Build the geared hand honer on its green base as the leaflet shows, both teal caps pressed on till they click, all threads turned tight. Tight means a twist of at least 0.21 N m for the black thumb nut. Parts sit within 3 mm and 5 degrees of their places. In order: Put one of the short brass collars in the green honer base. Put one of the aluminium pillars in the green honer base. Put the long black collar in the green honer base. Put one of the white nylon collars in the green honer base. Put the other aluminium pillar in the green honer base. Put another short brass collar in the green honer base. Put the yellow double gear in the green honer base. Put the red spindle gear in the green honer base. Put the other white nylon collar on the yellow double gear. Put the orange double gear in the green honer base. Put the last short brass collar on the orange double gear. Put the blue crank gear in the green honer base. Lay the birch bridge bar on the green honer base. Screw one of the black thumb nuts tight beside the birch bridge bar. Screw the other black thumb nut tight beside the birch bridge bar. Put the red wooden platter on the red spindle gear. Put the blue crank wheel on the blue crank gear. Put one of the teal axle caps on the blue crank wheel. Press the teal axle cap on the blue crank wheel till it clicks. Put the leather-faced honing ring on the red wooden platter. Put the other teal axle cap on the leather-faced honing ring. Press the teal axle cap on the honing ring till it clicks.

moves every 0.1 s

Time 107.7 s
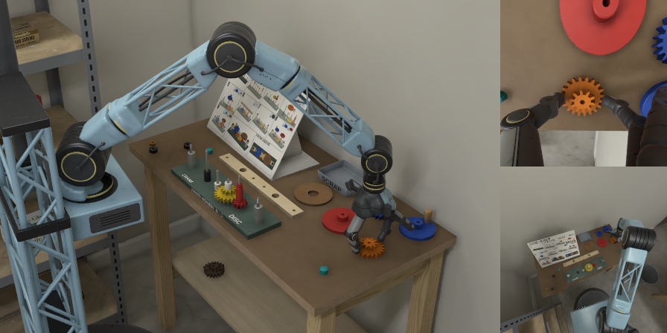C532 R581825667501600501584499554066t500454676i530623658m500544678r470625657e488686680

Rt500508500m500492500
Rt500507500i500502498m500494500
Rt500505500i500501499m500493499r500498502
Rt500508499i500497502m500485497r500494505
R500500500t500511497i500493506m500479495r500493506
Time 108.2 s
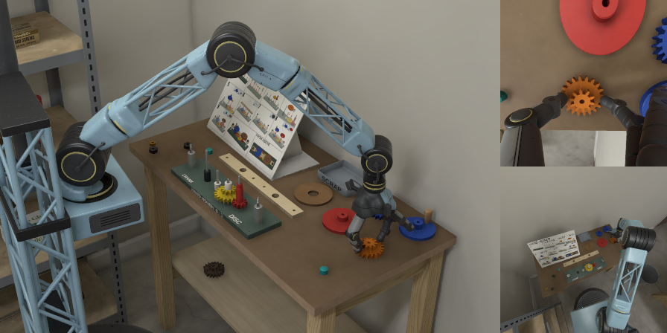C532 R581825667501600501584499554058t500459676i530619662m500540678r470622660e488686680

R500495500i500491507r500492506
R499486500i500493505r500492506
R495472503500499499500i500495504r500492506
R489463507i500495503r500492505
R477462515500498500500i500494503r500492505
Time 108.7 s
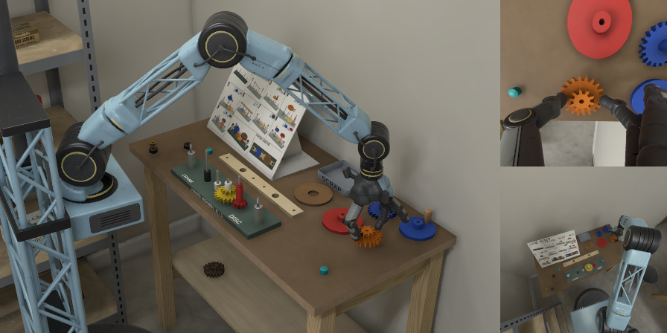C532 R578814669502600501583498555058t500458675i530609670m500540678r470610669e483680681

R465468523r500492505
R457476528500498500500i500494503r500492505
R454482530500498500500i500492504r500492505
R453486531500498501500
R452487531i500493503
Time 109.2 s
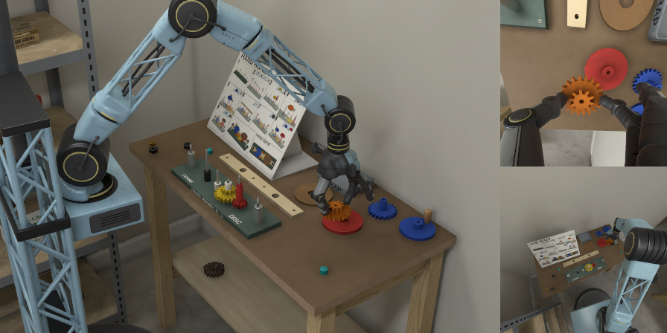C532 R556803684502600500581498558058t500458675i530598675m500540678r470599675e465663687

R452486531500498501500
R452486531501498501500
R453486531501498501500
R453486532500498501500
R453486532500498501500
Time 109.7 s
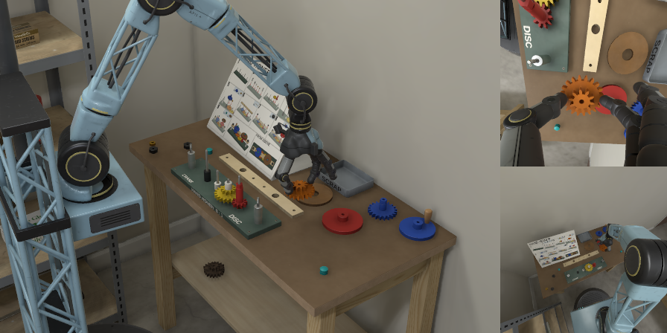C532 R531796700502600501579498561058t500458675i530595676m500540678r470599675e445650692

R453486532500498501500
R453486531
R453486531500498501500
R452486531
R453486531500498501500
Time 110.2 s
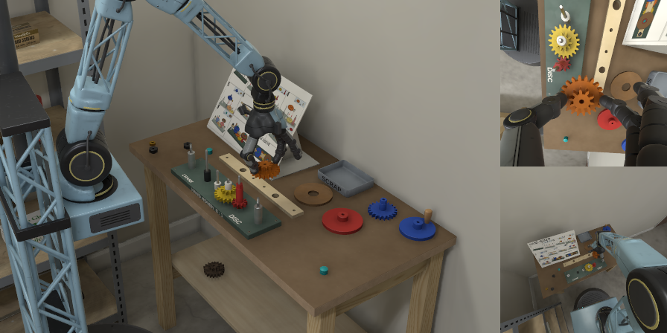C532 R507789717502600501578498563058t500458675i530595676m500540678r470599675e425642694

R453486531500498501500
R453486531501498501500
R452488531501498501500
R453491531500498501500
R457503529500498501500
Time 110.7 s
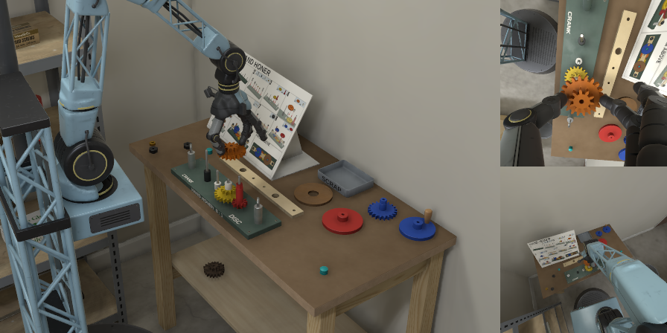C532 R483783733502600500575498566058t500458675i530595676m500540678r470599675e406637691

R464515525500498501500
R475529518501498501500
R485536511501498501500
R493532505
R498521501
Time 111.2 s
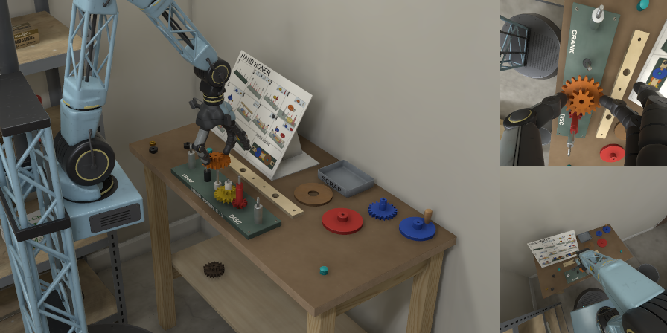C532 R473797740501600501573499568058t500458675i530595676m500540678r470599675e410639696

R500509499
hold
R501500500500499500500
hold
hold
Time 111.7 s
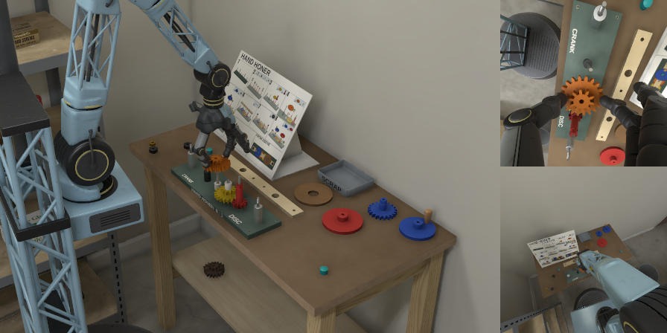C532 R473799740501600501573499569058t500458675i530595676m500540678r470598675e412639697

R501505500
R502510500500500501500
R503512500
R502511501500499501500
R500511500
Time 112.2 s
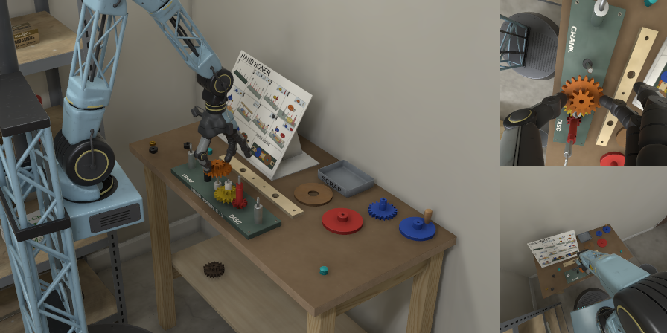C532 R474804740500600501572500569058t500458675i530595676m500540678r470598675e417641700

R500512500
R501516500
R501521500
R500519500
R500514500
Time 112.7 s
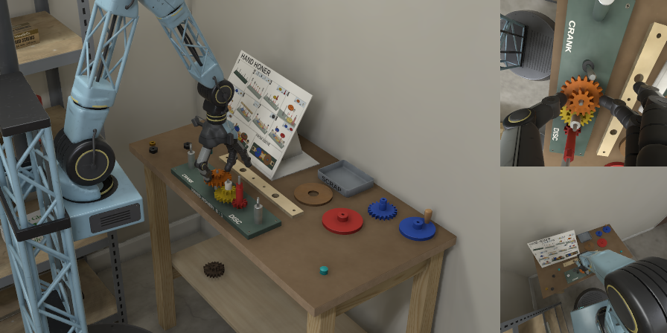C532 R474812740499600501572500569058t500458675i530595676m500539678r470598675e425643704

R500509499
R500509499
hold
R500502500
R500501500
hold
Rt500512498r500501499
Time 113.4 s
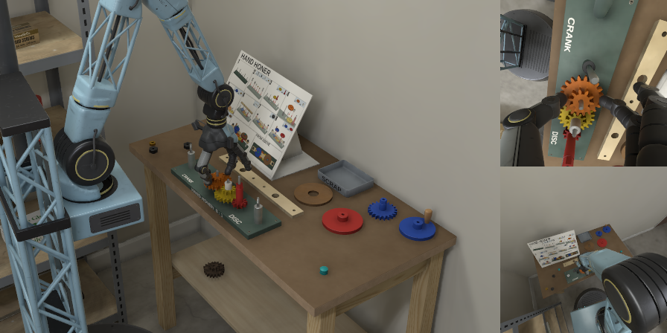C532 R474815740500600501572500569058t500458675i530595676m500539678r470598675e428645706

Rt500508499i500507497m500487497r500507496
R500500500t500501500i500517491m500497499r500514491
Rt500496500i500522487m500505500r500523484
R500499500t500495500m500506500r500520486
Rt500495501i500515488m500507501r500514489
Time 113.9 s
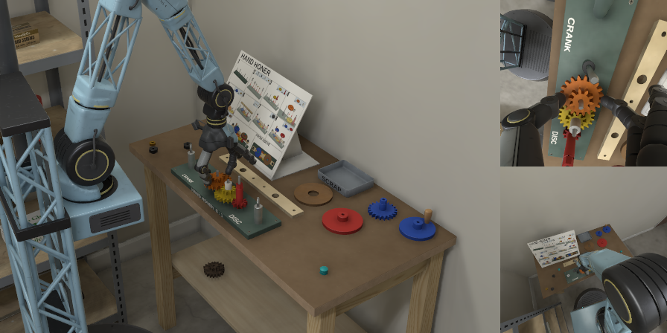C532 R474815740500600501572500569064t500455675i530617664m500543678r470621660e428645706

R500498500m500504501
R500495500m500501500
R500493500t500501500
R500490500t500501500
R500490500
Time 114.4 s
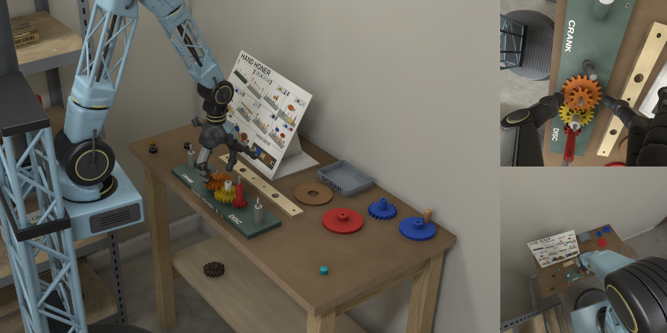C532 R474811740500600501572500569068t500453676i530624657m500545678r470625657e425644704

R500493500
R500497499
hold
hold
hold
Rt500493502m500507502
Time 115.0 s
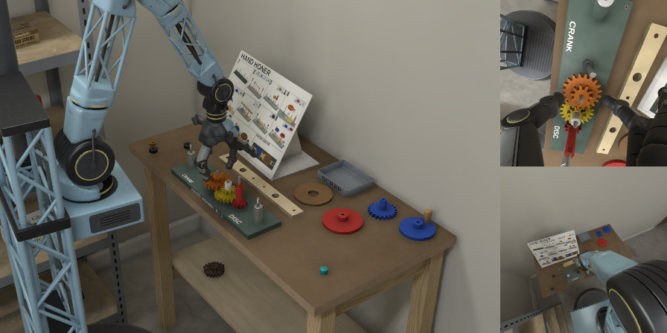C532 R474810740500600501572500569068t500453676i530624657m500545678r470625657e423643703

Rt500480504m500521503
Rt500463502m500534502
Rt500461498m500534499
Rt500473497m500527497
Rm500515497
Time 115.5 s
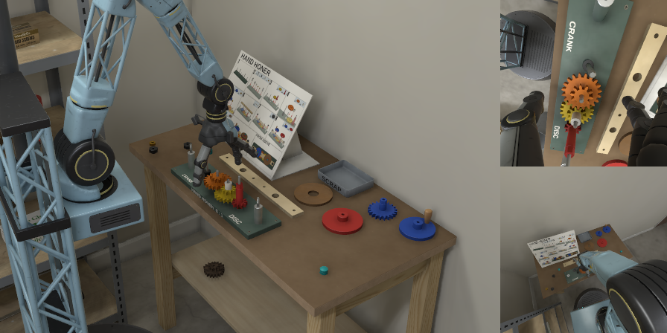C532 R474810740500600501572500569150t500412678i530624657m500586679r470625657e423643703

Rt500492497
Rt500495498
Rt500499499m500499500
R500496500t500504500m500495500
R499493501t500508500m500492500
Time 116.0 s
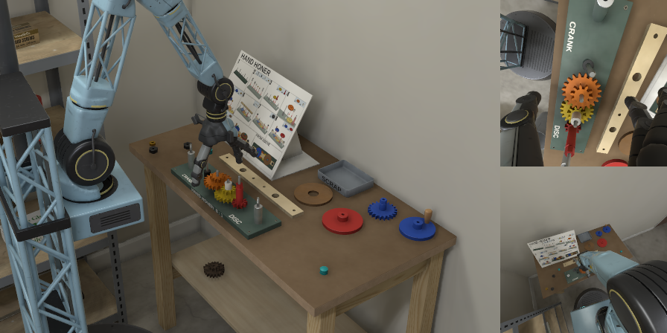C532 R474809740500600501572500569152t500411676i530624657m500586679r470625657e423643703

R499489501t500510500m500490500
R499488502t500511499m500490499
R498483503501501500500t500509499m500490499
R495479505t500507500m500490500
R493479508500501499500t500506500m500490500
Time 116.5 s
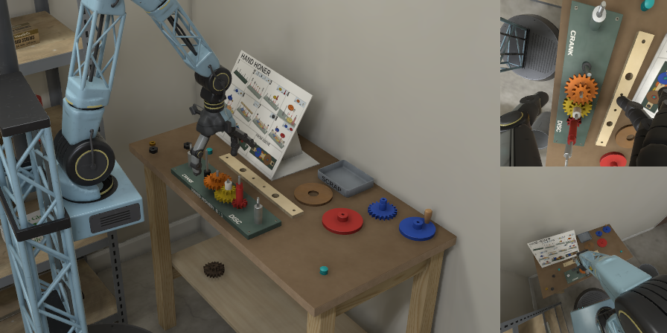C532 R473801741500600502573499568123t500424676i530624657m500571678r470625657e416640699

R491482512t500506500m500489500
R488486516500501500500t500507500m500488500
R485489519t500508500m500488500
R482495521t500508500m500488500
R481500523500500500500t500508500m500489500
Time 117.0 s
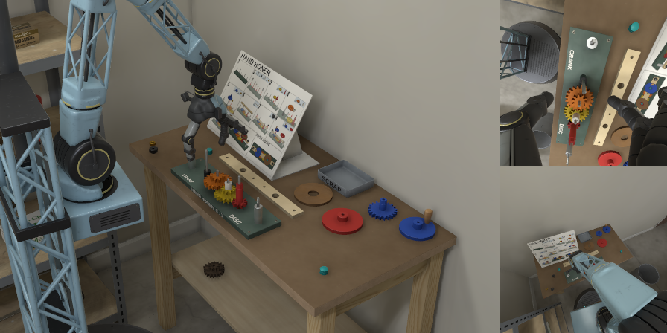C532 R466796751501600501574498568096t500434676i530624657m500554678r470625657e409639698

R481504524501501500500t500509500m500489496
R480505525501501500500t500509500m500488491
R479506526t500510500m500488486
R479507526t500510500m500489486
R480508525500501500500t500509499m500490490
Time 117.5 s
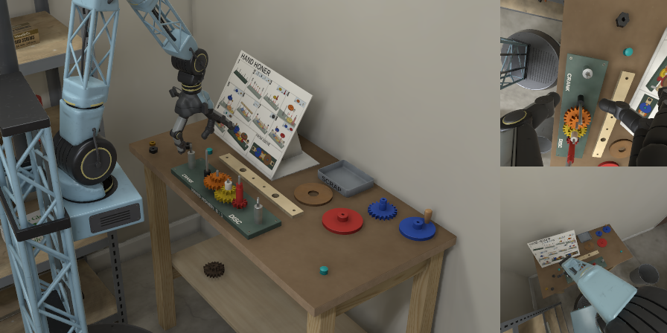C532 R455799764501600502575498567065t500446676i530624657m500535663r470625657e409639703

R480508525t500509495m500490495
R480507525501501500500t500510490
R480507525t500511486m500497500
R480507525t500511486m500498500
R480507526501500500500t500510490
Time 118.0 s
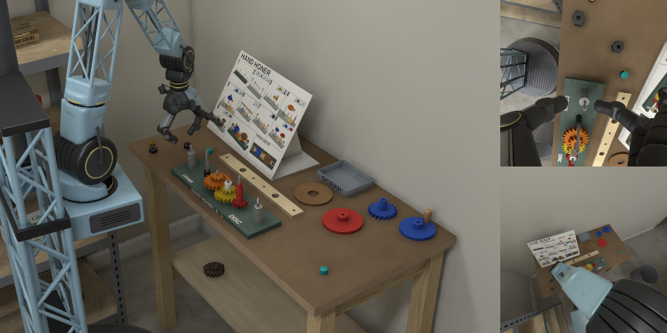C532 R445802777502600502575498566040t500463661i530624657m500527660r470625657e411641711

R480508525501501499500t500509495
R480507525t500507499m500499500
R479507525t500495504m500498499
R480507526t500500501i500497503m500494498r500497503
R480507525t500503499i500501500m500499500r500500501
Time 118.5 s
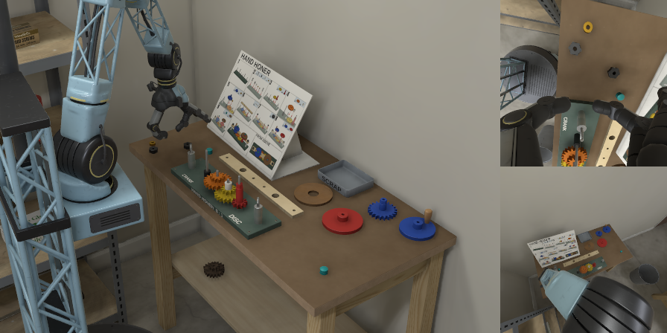C532 R435806790503600502576496565033t500467660i530624658m500523659r470624658e411644721

R480507525501501500500t500506498m500501501
R479507525i500501499r500501499
R480508525
R480508525
R480509524501501500500r500502498
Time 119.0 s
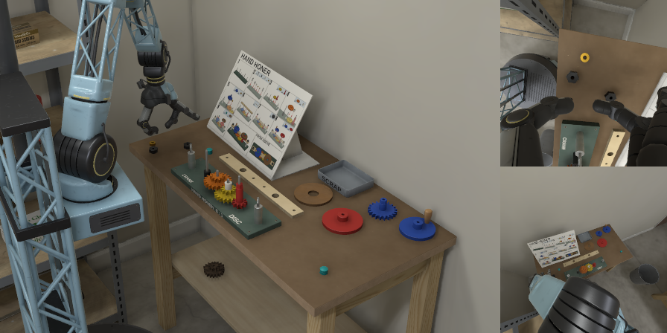C532 R425810803503600503577496564030t500472658i530624657m500525660r470623659e410648731

R480510524
R482512523
R485514520500501500500r500503497
R487516516
R489519512501501499500
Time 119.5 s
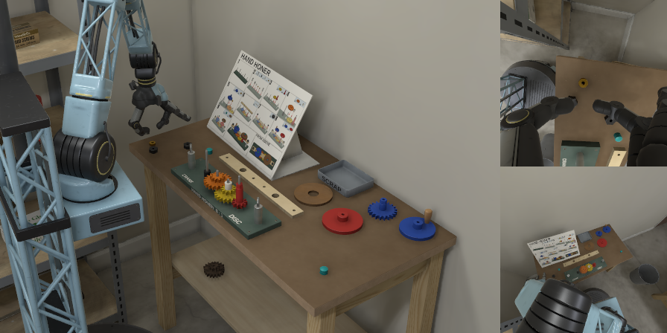C532 R417818813503600502578496563029t500472658i530624657m500525660r470622659e408653743

R492521510
R495518506
R498514504
R499510501
R499508500
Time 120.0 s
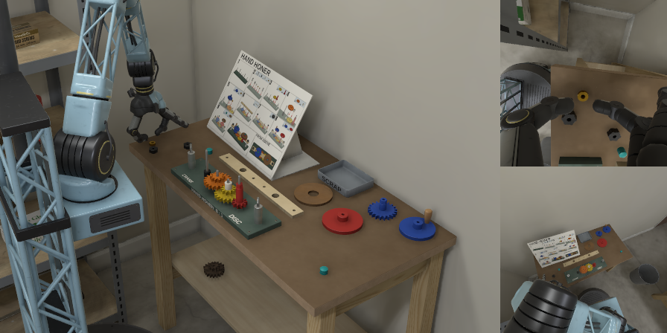C532 R415825816504600503578495562029t500472658i530624657m500525660r470622659e407658751

R500505500
hold
R500500500
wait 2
R500504500
R500508500
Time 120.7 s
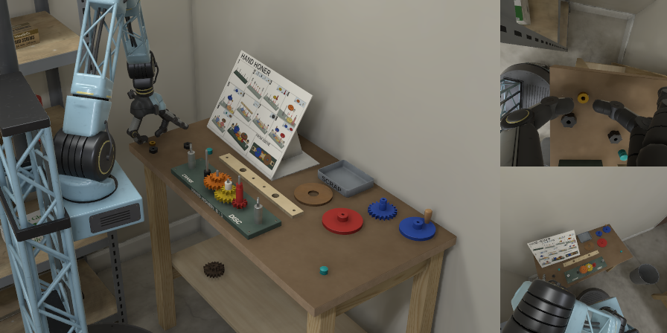C532 R415827816504600503578495562029t500472658i530624657m500525660r470622659e407659753

R500510500
R500509500
R501506500
hold
hold
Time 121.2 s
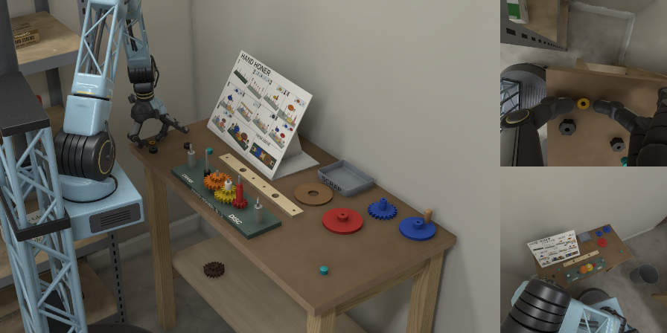C532 R415831816504600503578495562029t500472658i530624657m500525660r470622659e408661756

hold
Rt500502500m500498500r500502498
Rt500505500m500495500
hold
Rt500504500m500495500r500503497
Rt500503500m500495500
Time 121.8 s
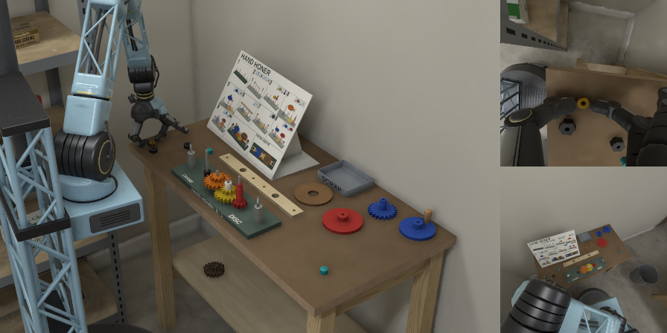C532 R415831816504600503578495562020t500477658i530624657m500521660r470621660e408661755

Rt500503500m500495500
Rt500503500m500495500
Rt500504500m500495500
Rt500501500m500498500
Rt500501499i500499501m500497498r500503497
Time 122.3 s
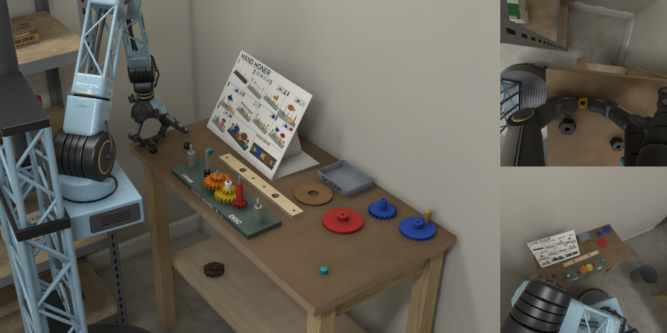C532 R415831816504600503578495562013t500479659i530624657m500516661r470621661e408661755

Rt500502498i500494505m500494496r500499500
Ri500493506r500495504
R500499499t500504498i500492506m500493497r500493505
R500493499i500492506r500494504
R500485499i500492506r500496502
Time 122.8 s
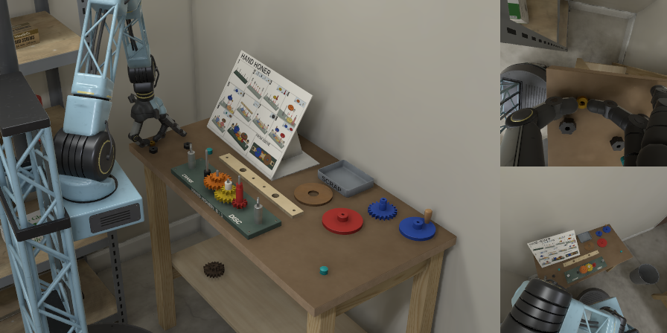C532 R415830816504600503578495562013t500478658i530616664m500515660r470609670e408660755

R503472495i500492505
R508462489i500492505r500503498
R518460477i500492505r500504497
R527466466i500492505r500504497
R533474459i500492505
